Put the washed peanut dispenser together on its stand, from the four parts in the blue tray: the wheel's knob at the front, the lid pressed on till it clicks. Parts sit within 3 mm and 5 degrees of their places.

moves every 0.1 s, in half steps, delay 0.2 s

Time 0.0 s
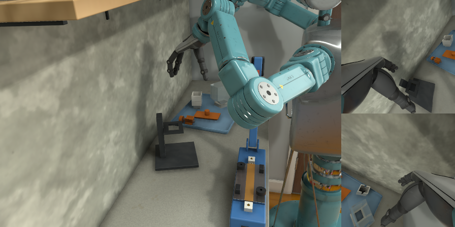C527 R542575579500600500417500556096t515488623i521606624m504606625e617548611 L504577469500600500583500444096t515512623i521394624m504394625e537572397

hold
R496506502500494500500t500506501i500494501m500494500
R487514506503486499500t500511501i500489501m500488500
R478522512504478498500t500508501i500491501m500488500
R469530516505470496500t500506500m500495500
R465536518507464497500t500501500
R465538518507460500500t500509501i500495500m500498500
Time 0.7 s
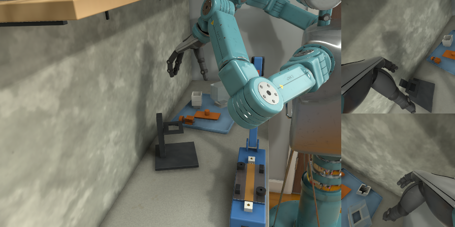C527 R539579581501600502411500546082t515497624i521595626m504595625e617551612 L504577469500600500583500444096t515512623i521394624m504394625e537572397

R465538518507460500500t500502500i500499500
R464536520507460500500t500505500i500499500m500498500
R462538519507460500500t500511500i500494501m500495500
R463538517507462500500t500502500i500498500m500499500
R465538518507462500500t500496500i500500499
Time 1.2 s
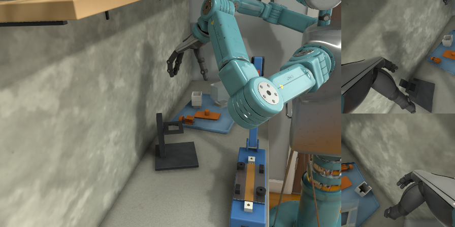C527 R529589586501600509401500512074t515504625i521593626m504593625e615559613 L504577469500600500583500444096t515512623i521394624m504394625e537572397

R465536518506460501500i500503499m500502500
R467538519506460501500e489522495
R469540519508460503500
R475542517508462503500
R483544515507462504500
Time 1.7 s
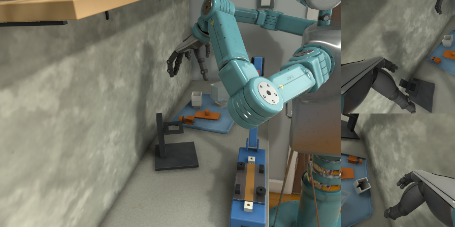C527 R520599591497599515403500476075t515502625i521592625m504592625e612566612 L504577469500600500583500444096t515512623i521394624m504394625e537572397

R493548515507460504500
R499550513507460504500
R504552512507460504500
R508554510507462504500
R511556512506462506500
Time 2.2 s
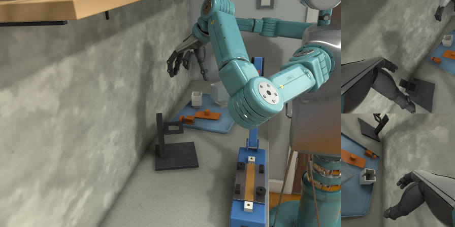C527 R517611595488598518417500444075t515502625i521592625m504592625e611574612 L504577469500600500583500444096t515512623i521394624m504394625e537572397

R511554512506460506500
R510552511506462506500
R509550508504464505500
R509542508502470504500
R506532506502478504500
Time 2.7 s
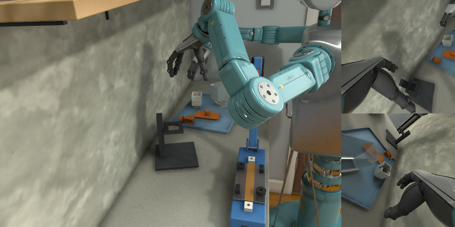C527 R519625598477596517441500419075t515502625i521592625m504592625e612584612 L504577469500600500583500444096t515512623i521394624m504394625e537572397

R502518504502486501500
R502508501
hold
hold
B499499502
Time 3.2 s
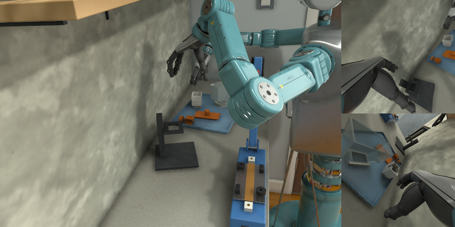C527 R520631599473595514454500411075t515502625i521592625m504592625e612588611 L504577469500600500583500444096t515512623i521394624m504394625e537572397

B496494511
B490486527
B483477544
B479470557
B477466563
B478466562
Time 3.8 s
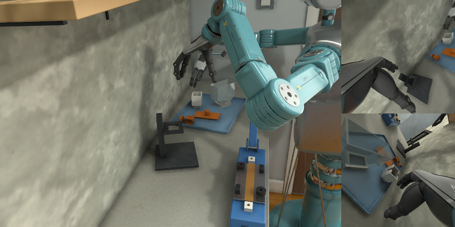C527 R518631592472595512461500408075t515502625i521592625m504592625e609588611 L512578461500600500587500450096t515512623i521394624m504394625e550572392

B480471554
R500500500 B485478542
B491487525
hold
hold
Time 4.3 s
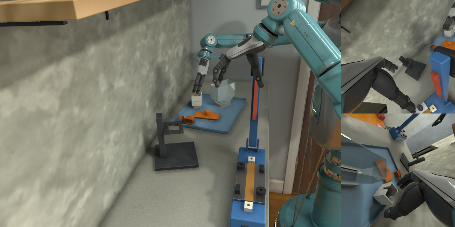C527 R518630572470595506481500402075t515502625i521592625m504592625e602588609 L540577443500600500595500470096t515512623i521394624m504394625e591572383

hold
hold
hold
hold
hold
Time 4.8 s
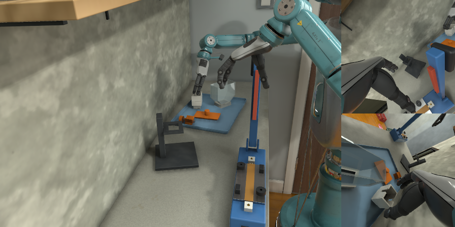C527 R518630571470595505482500402075t515502625i521592625m504592625e602588609 L541577442500600500596500471096t515512623i521394624m504394625e593572383

R497514493
R496530488500498500500t500501500i500497500m500497500
R496538491t500503500i500495500m500495500
R499538497m500495500
R500530500t500503500
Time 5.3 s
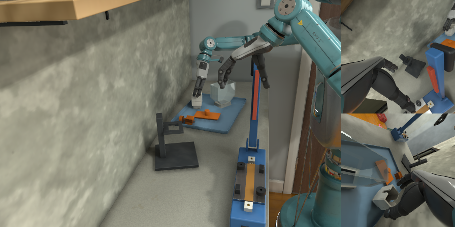C527 R517634569470595505483500401073t515502625i521591625m504591625e601590608 L541577442500600500596500471096t515512623i521394624m504394625e593572383

R500522500t500499500m500499500
R500512500t500504500i500496500m500498500
Rt500501500i500499500m500499500
Rt500502500i500498500m500499500
Rt500507500i500494500m500496500
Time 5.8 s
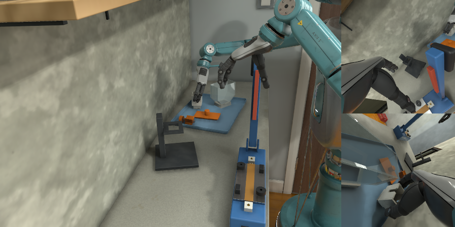C527 R517640569470595505483500401065t515506625i521585625m504586625e601593607 L541577442500600500596500471096t515512623i521394624m504394625e593572383

Rt500503500i500495500m500495500
Rt500503500i500495500m500495500
Rt500503500i500495500m500495500
Ri500495500m500495500
Rt500498500i500501500m500495500
Rt500500499i500499500m500499500
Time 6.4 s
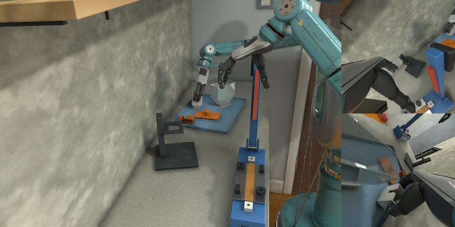C527 R517640569470595505483500401055t515510625i521580625m504581625e601593607 L541577442500600500596500471096t515512623i521394624m504394625e593572383

Rt500509499i500495499m500499499
Rt501517499i500490499m500497499
Rt501520498i500488498m500495498
Rt501518498m500494499
Rt501519498i499486498m500492499
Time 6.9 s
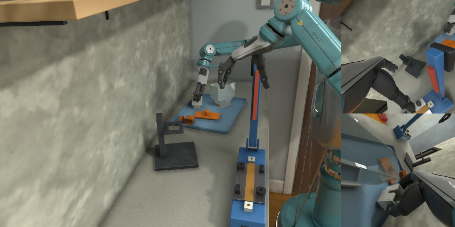C527 R517640569470595505483500401052t515511624i521578625m504579625e601593607 L541577442500600500596500471096t515512623i521394624m504394625e593572383

hold
Rt501519497
hold
hold
R497476501
R494450499
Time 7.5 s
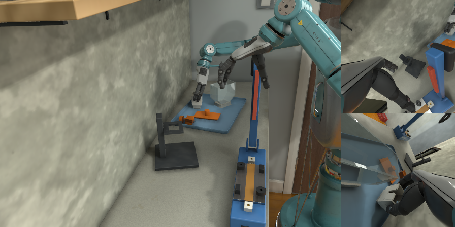C527 R517640569470595505483500401050t515511624i521577625m504578625e601593607 L541577442500600500596500471096t515512623i521394624m504394625e593572383

R485424498502502501500
R483410497500504500500
R507402497500506500500e501450517
R540408497500506500500e526460545
R568422498499504502500e543470563
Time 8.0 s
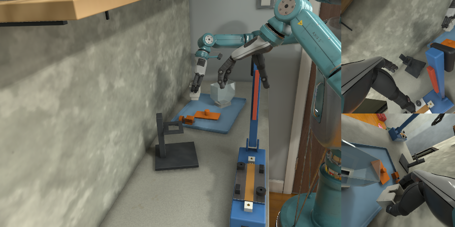C527 R515626569470595506482500402050t515511624i521577625m504577625e599586606 L541577442500600500596500471096t515512623i521394624m504394625e593572383

R578436497
R565458498498502499500
R546472498
R523486498
R507496500
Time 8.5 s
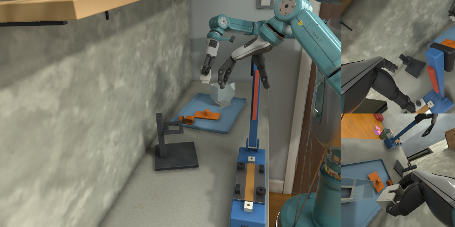C527 R529607568469595507478500402050t515511624i521577625m504577625e608579619 L541577442500600500596500471096t515512623i521394624m504394625e593572383

hold
hold
hold
B500501500
B502506503
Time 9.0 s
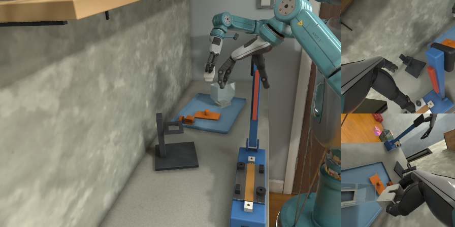C527 R532606568470595506478499402050t515511624i521577625m504577625e610578621 L541577442500600500596500471096t515512623i521394624m504394625e593572383

B505516509
B508529516
Rt500520497i500487498 B511540523
B513549528
B515555531
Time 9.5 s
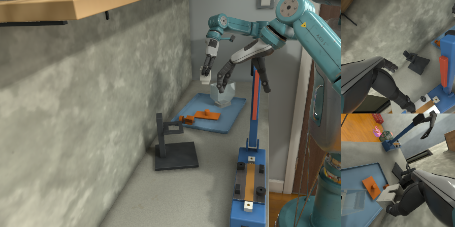C527 R525606556469595505481499402050t515511624i521577625m504577625e603579613 L539577430500600500597500474096t515512623i521394624m504394625e593572376

B515560534
B516562535
B516562535
B515559534
B514554531
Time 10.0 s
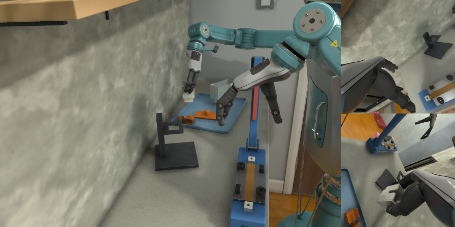C527 R503606509469595501494499400050t515512624i521577625m504578626e574579578 L532577386500600500599500487096t515512623i521394624m504394625e593572340

B512547527
B510537521
B507527515
B504515509
hold
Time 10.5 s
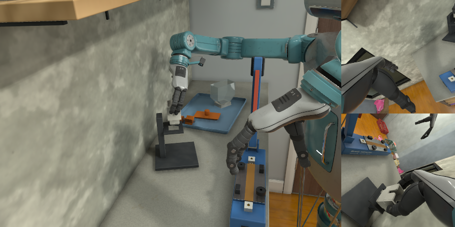C527 R490606469469595499504500400050t515512624i521577625m504578626e552578542 L531578350500600500600500497096t515512623i521394624m504394625e597572309

hold
hold
hold
hold
hold
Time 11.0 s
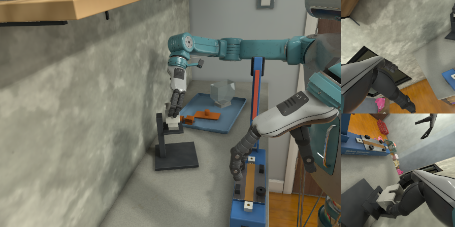C527 R489606466469595498505499400050t515512624i521577625m504578626e550578538 L532577347500600500600500498096t515512623i521394624m504394625e598572304

hold
R500504507498502499500
R503508514497502501500
R502512515497502501500
R501512510
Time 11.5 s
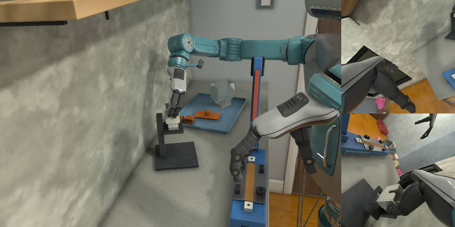C527 R489606466469595498505499400050t515512624i521577625m504578626e550579538 L532577347500600500600500498096t515512623i521394624m504394625e598572304

R501514503
R502516501
R502520501
R500524500
R498522499
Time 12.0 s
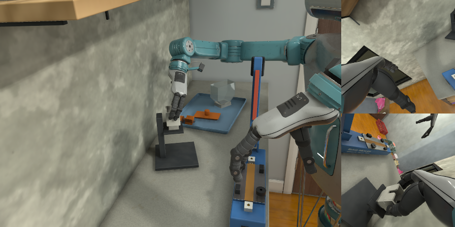C527 R490610469469595497504498400050t515511624i521577625m504578626e551581540 L532577347500600500600500498096t515512623i521394624m504394625e598572304

R500518500
R500510500t502520498m500493498
hold
hold
Rt501510499i500494499m500496499
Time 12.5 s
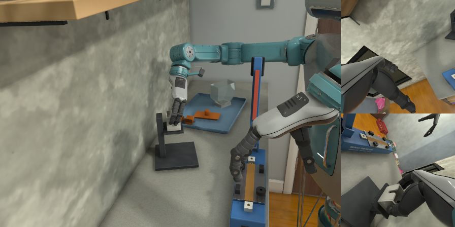C527 R490614469469595497504498400050t515511624i521577625m504577625e552584540 L532577347500600500600500498096t515512623i521394624m504394625e598572304

R500500500t499500500i500501500m500500501
R500498500t500499500m500501500
Rt500499500i500502500m500502500
R500496500t500499500i500502500m500502500
R500494500t500498500i500503500m500503500
R500478500t500493500i500509500m500509500
R503462502498502499500t500504500i500497500m500496499
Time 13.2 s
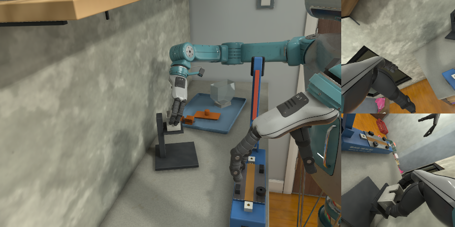C527 R490614469469595497504498400055t515509624i521579625m504580626e552583540 L532577347500600500600500498096t515512623i521394624m504394625e598572304

R512444510496508495500
R525438525494512491500t500512500i500495500m500495500
R541466547490516489500t500505500i500497500m500497500e536486551
R556502568489518488500t500505500
R562532579490516486500t500502500i500497500
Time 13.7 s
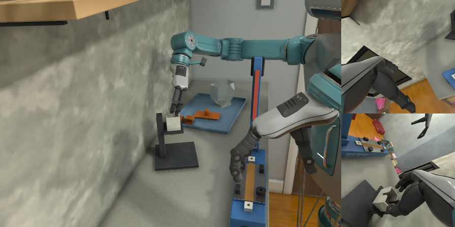C527 R492603471472596496499495400050t515512624i521578625m504578625e553579543 L532577347500600500600500498096t515512623i521394624m504394625e598572304

R557544578490514489500t501508499i500494499m500496499
R550554578491514492500t500501500i500499500m500499500
R542556580491514492500i500501500m500501500
R524558586491514492500
R506558589489514491500m500501500
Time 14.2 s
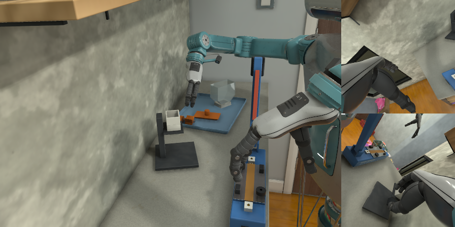C527 R507610490479597490483487402039t515520624i521573625m504575625e572583561 L532577347500600500600500498096t515512623i521394624m504394625e597572304

R486558590488514493500i500501500e537504516
R472556591488514493500
R461554589488514493500
R456552586487514494500
R456548581487514494500
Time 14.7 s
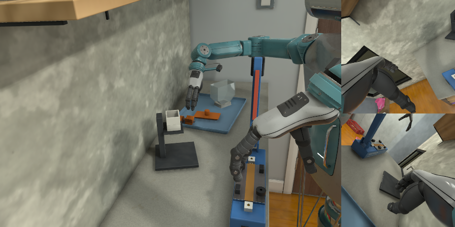C527 R508625513485597482470478407043t515518625i521576625m504577625e586586568 L532577347500600500600500498096t515512623i521394624m504394625e598572304

R462544573489512495500
R472534556492510497500
R481524538494508499500
R490510520
hold
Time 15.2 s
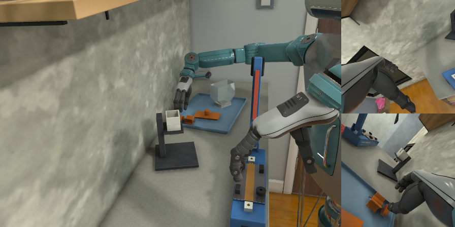C527 R498637532487595473459470414044t515518625i521576625m504576625e581592564 L532577347500600500600500498096t515512623i521394624m504394625e598572304

hold
R500500500
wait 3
Rt500497500i499504501m500496498
Rt500488501i498512501m501480487
Rt501481501i496522500m501472471
